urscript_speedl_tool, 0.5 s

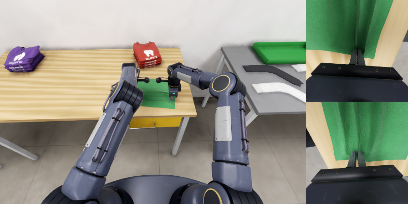R 115 723 594, -1 100 0, 3 0 100, 7. L -119 723 601, 0 100 0, -4 0 -100, 2. Base. Head -2 52. Camera 1556, 0 79 61, 100 0 0

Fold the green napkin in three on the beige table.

speedl(in_tool([0.003, 0.015, -0.069, -0.04, -0.01, 0.00]), a=5) # right
rq_move(240) # right
speedl(in_tool([-0.004, -0.013, -0.069, 0.03, -0.01, -0.03]), a=5) # left
rq_move(250) # left
set_base([0.000, 0.000, 0.000])
set_head([0.00, 0.00])
